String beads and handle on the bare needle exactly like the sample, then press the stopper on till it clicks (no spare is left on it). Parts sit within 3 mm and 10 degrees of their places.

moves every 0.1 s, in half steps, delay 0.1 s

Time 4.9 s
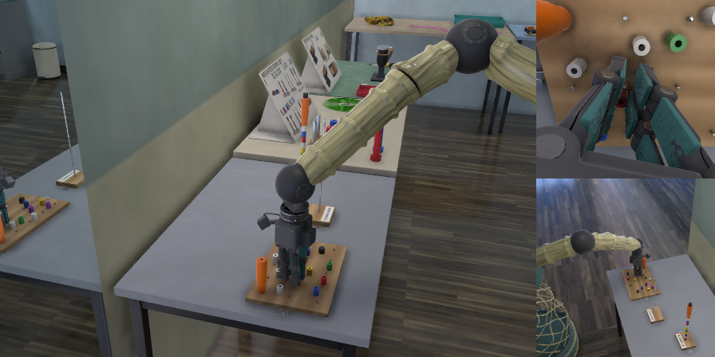C525 R518679497500600500553500585012e611553532

R502416502e526456504
R501400506e531452509
R503394512e535450511
R504392522e539452513
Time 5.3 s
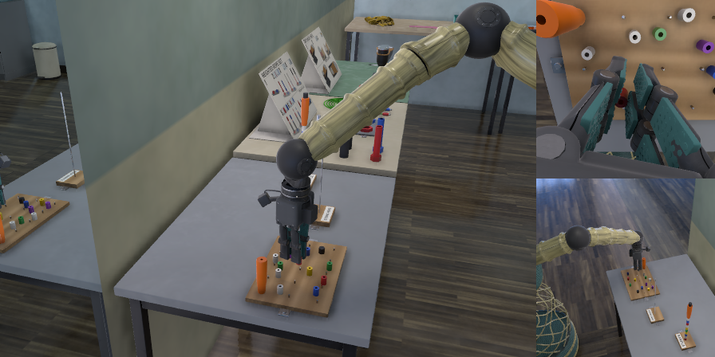C525 R518661498500600500553500585012e617543533

R506394529e539456513
R507398539e541460516
R508400545e541462518
R509406553e540468520
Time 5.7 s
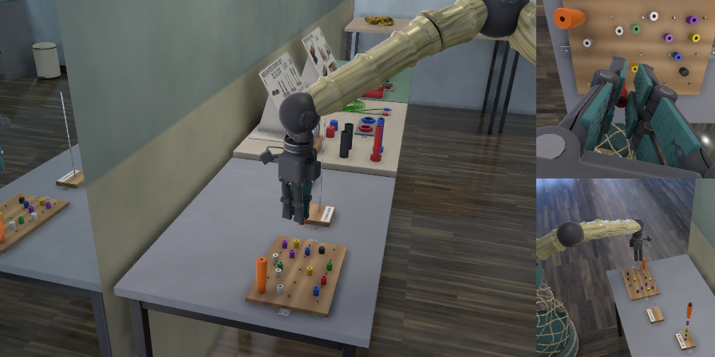C525 R519638504500600500553500585012e625533536

R511408561e542472522
R512416567e540478524
R514422573e538482523
R515428582e538486523
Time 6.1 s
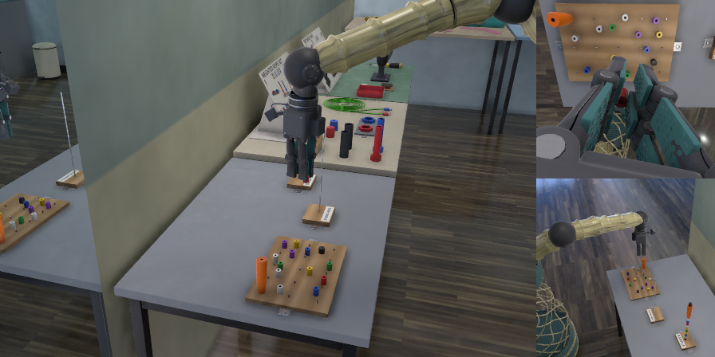C525 R522619517500600500553500585012e635527541

R515434586e536490525
R516440592e532496527
R516448596e530500527
R518458598e528504527
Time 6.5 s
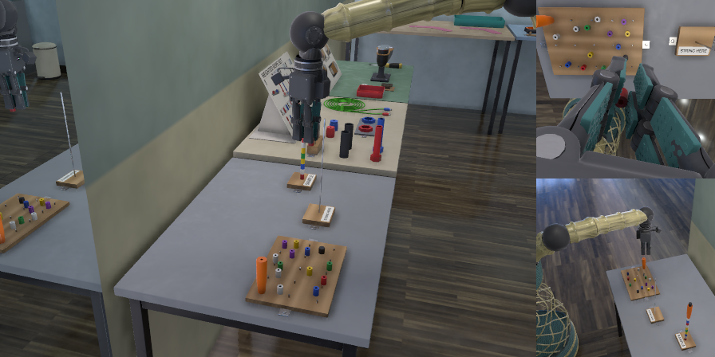C525 R525604536500600500553500585012e643525546

R517464600e524506526
R517474600e520512526
R518482596e516514525
R516490588e512516521
